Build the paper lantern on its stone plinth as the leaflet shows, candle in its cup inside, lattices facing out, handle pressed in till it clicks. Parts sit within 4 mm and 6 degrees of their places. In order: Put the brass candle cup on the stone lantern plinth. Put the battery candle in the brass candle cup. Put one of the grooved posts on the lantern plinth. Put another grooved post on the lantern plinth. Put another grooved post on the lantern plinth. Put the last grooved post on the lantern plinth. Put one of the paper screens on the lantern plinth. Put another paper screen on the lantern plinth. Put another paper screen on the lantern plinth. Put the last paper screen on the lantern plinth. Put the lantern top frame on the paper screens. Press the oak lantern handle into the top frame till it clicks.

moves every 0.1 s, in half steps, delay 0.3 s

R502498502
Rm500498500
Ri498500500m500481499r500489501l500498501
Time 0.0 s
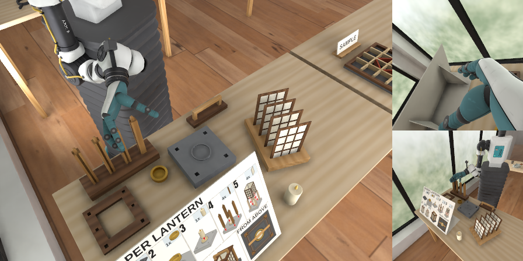C551 R458635357573537442434514426096t515488623i521606624m504606625r487607622l472604602e390658446

Ri496500500m500456485r500458494l502476507
Ri495500500m502444462r502436467l506446496
Rm502457456r503447447l507438468
Ri498500500m502480467r502475452l504460454
Rm501495486
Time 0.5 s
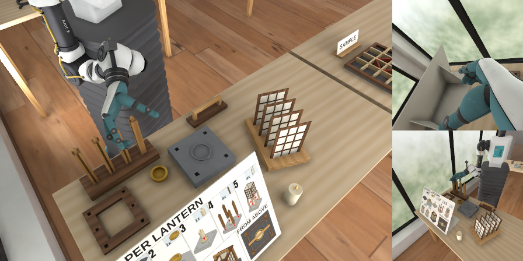C551 R458635357573537442434515426087t515488623i518605624m504574618r487579621l473591608e390658446

Rm500499493l501500485
Rt500501500i499499500m500500495r500500498l501500494
R488500503503502503500t500511501i499489501l501500496
R470504505506506507500t500512501
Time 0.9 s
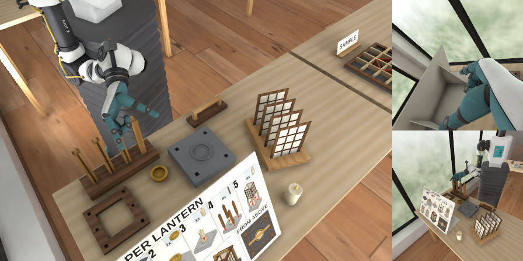C551 R458635357573537442434515426072t515488623i516605624m506543579r490540568l478539564e390658446

R448508506511512512500t500507501i500494501r500500499
R431512505514516517500t500518501i501482501m500500498r500501498l500500498
R426514506517516519500t500506500i500494500m500500501r500501500l501500500
R430514506515516519500t500521500i501479500m500500499r500500499l500500499
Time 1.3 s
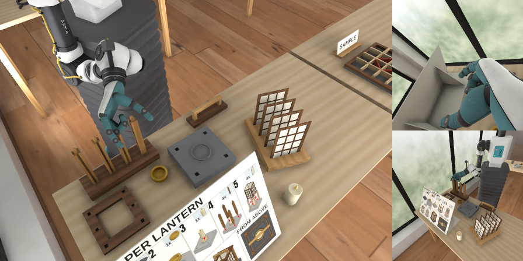C551 R454636357570540441432515428056t515498624i515595625m506543574r490540567l479539560e388658446

R442510505512514516500t500501500i500501500m500500501r500500501l500500501
R456508504509512514500t500496500i500505500
R474506504
hold
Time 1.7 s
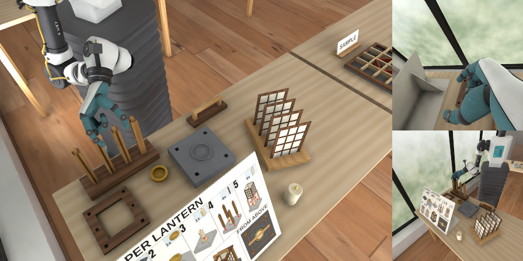C551 R440639358558554439423513437034t515512625i515580626m506543574r490540565l479539559e379656441

hold
R502496502
hold
B500500501
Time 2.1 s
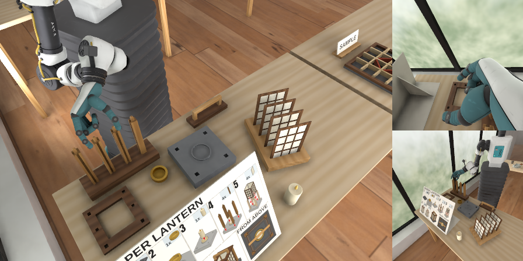C551 R435641358553559439420511441046t515505625i515589626m506543574r490540566l478539560e374655438

B503502510
B507505525
B512510542
R511498502500500502500 B516513555
B519516566
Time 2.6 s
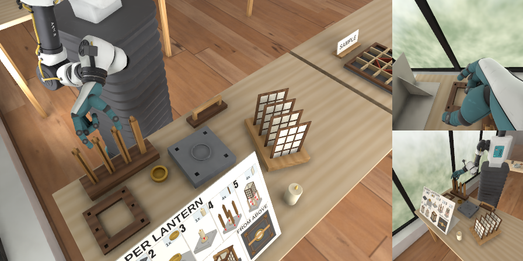C551 R435641358554559440421511440046t515505625i515589626m506543574r490540566l478539560e375655437

B520517572
B520517574
B519516571
B517514562
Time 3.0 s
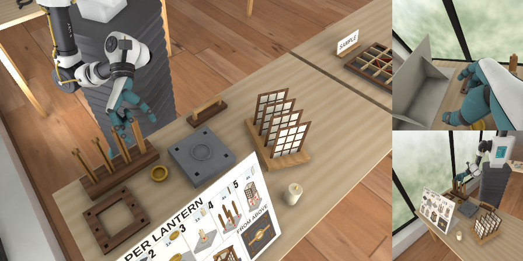C551 R462641364562559448430511429046t515505625i515589626m506543574r490540566l478539560e391655434

B514512551
B510508535
B505504518
hold
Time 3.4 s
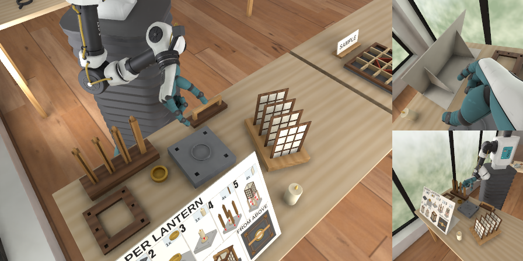C551 R496641378571559461445511417046t515505625i515589626m506543574r490540566l478539560e412655432

hold
hold
hold
hold
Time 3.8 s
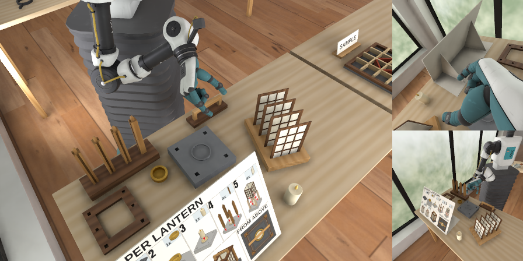C551 R507641385573559466451511414046t515505625i515589626m506543574r490540566l478539560e419655432

hold
hold
hold
hold
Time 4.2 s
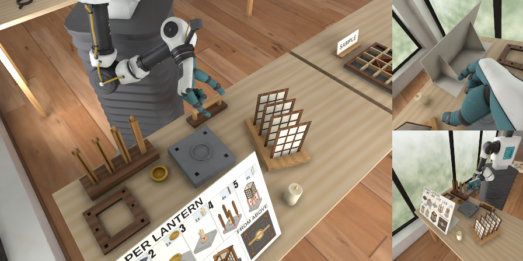C551 R506641384573559466451511414046t515505625i515589626m506543574r490540566l478539560e419655433

R488514494503504505500
R475534487507506513500
R458554479511510520500
R449566473514512526500
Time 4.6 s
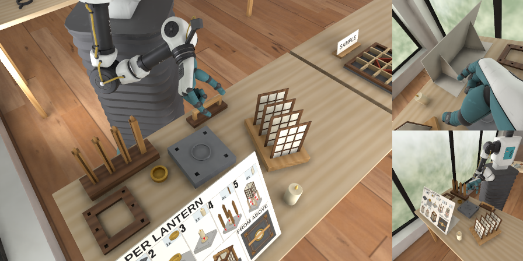C551 R506641384573559466451511414046t515505625i515589626m506543574r490540566l478539560e419655433

R440574470515514529500
R436576471515516531500
R438580471517516531500
R442580470517516529500
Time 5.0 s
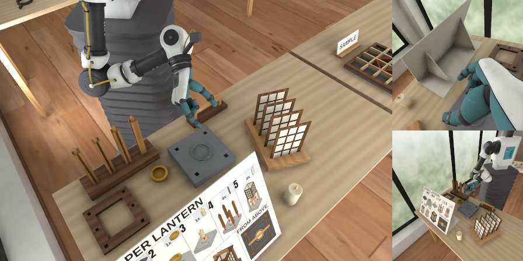C551 R499651380564569466445511417046t515505625i515589626m506543574r490540566l478539560e412651424

R444582468517514529500
R439580466517514529500
R433576468519514529500
R428568473519516529500
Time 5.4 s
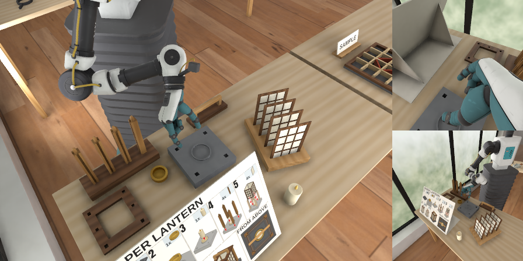C551 R486667374546583469435508424046t515505625i515589626m506543574r490540566l478539560e403643411

R426562480518516527500
R433554484515514523500
R451546491512510516500
R472536496508506508500
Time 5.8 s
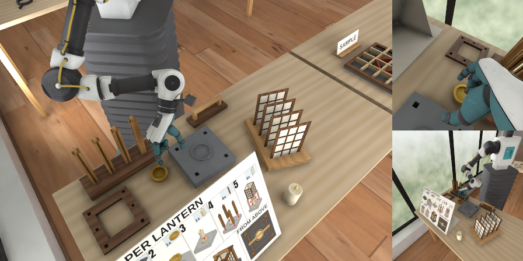C551 R472683368526594476427503432046t515505625i515589626m506543574r490540566l478539560e399633401

R490522500
R498508500
R502498502500500502500
hold
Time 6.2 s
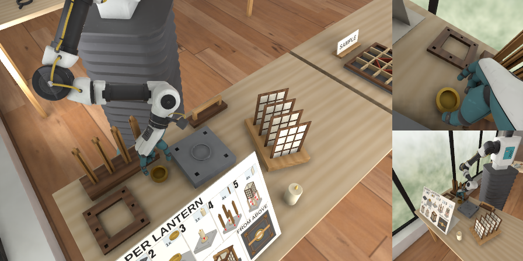C551 R461693366514598483422500438046t515505625i515589626m506543574r490540566l478539560e396629398

hold
hold
hold
hold
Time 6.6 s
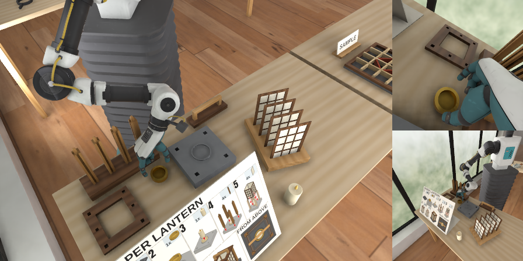C551 R460694366513598484421500438046t515505625i515589626m506543574r490540566l478539560e397630398

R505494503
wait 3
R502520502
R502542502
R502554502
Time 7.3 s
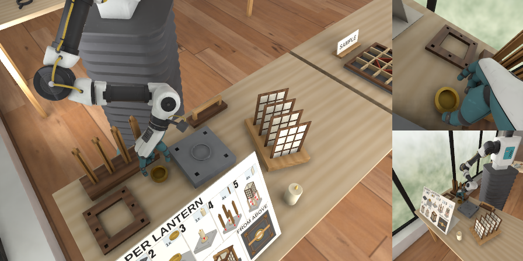C551 R460694366513598484421500438046t515505625i515589626m506543574r490540566l478539560e397630398

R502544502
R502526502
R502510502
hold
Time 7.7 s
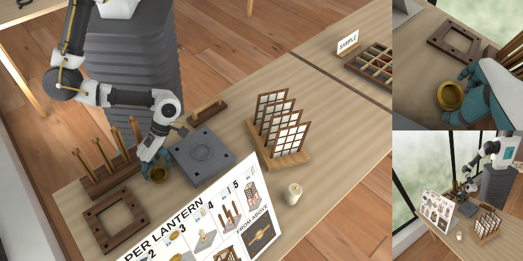C551 R461702366513598484421500438046t515505625i515589626m506543574r490540566l478539560e398636405

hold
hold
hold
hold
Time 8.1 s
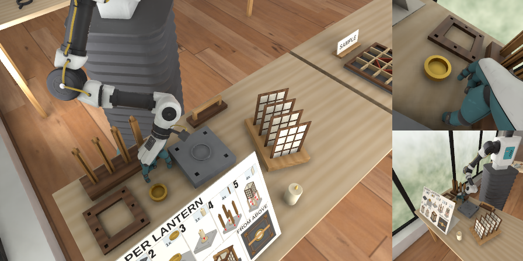C551 R461704366513598484422500438047t515505625i515589626m506543574r490540566l478539560e399639408

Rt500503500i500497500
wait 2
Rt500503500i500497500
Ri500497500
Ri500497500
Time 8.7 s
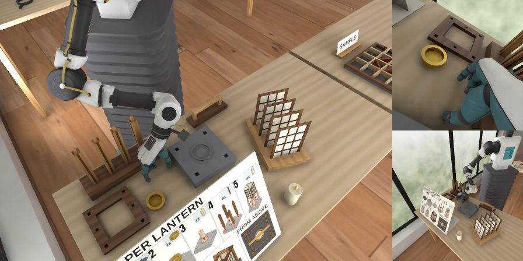C551 R461704366513598484421500438042t515508625i515586626m506543574r490540566l478539560e399639408

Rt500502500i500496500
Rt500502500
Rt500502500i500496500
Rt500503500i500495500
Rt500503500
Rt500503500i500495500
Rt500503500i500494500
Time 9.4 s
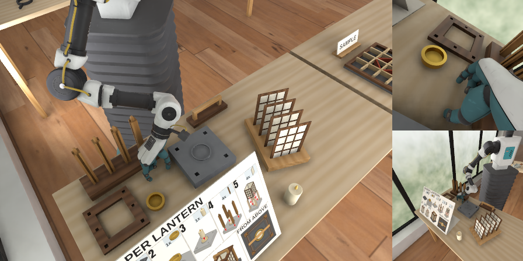C551 R461704366513598484421500438036t515511625i515581626m506543574r490540566l478539560e399639408

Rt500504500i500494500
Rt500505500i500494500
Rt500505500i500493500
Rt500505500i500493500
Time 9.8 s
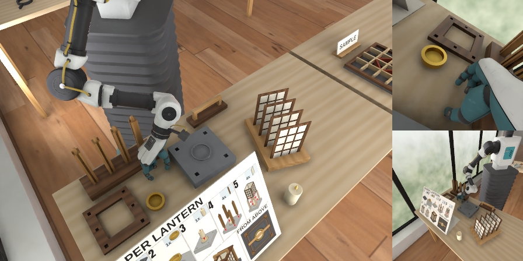C551 R461704366513598484421500438030t515514625i515575626m506543574r490540566l478539560e399639408

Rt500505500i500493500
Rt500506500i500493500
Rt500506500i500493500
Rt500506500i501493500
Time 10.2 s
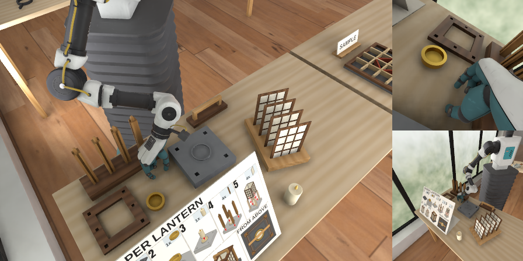C551 R461704366513598484421500438021t515519625i516567626m506543574r490540566l478539560e399639408

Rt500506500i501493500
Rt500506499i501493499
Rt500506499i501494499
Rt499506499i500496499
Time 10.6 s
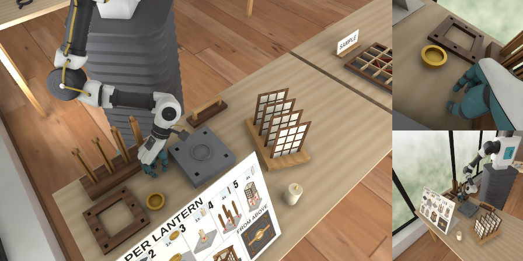C551 R461704366513598484421500438010t515526625i516559626m506543574r490540566l478539560e399639408

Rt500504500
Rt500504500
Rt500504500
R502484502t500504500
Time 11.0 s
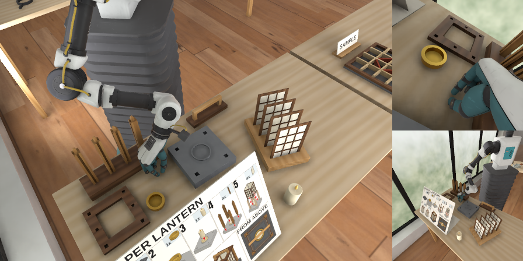C551 R461704366513598484421500438000t515533624i517552625m506543574r490540566l478539560e399639408

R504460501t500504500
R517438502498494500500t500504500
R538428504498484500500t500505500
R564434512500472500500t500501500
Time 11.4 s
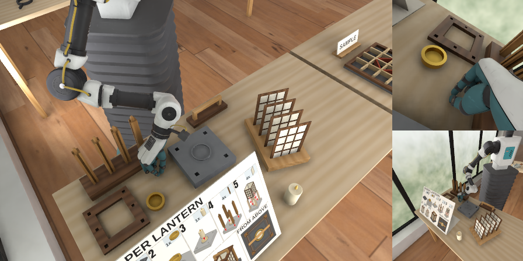C551 R461703366513598484421500438000t515537624i517551625m506543574r490540566l478539560e399638408

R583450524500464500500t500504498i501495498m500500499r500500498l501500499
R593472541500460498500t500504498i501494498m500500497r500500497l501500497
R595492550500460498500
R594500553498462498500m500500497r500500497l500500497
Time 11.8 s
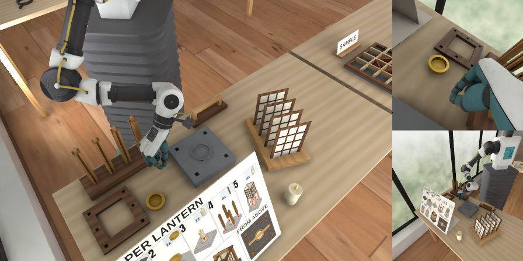C551 R467691366514598484428500431000t515540625i516552626m506543574r490540566l478539560e400634401

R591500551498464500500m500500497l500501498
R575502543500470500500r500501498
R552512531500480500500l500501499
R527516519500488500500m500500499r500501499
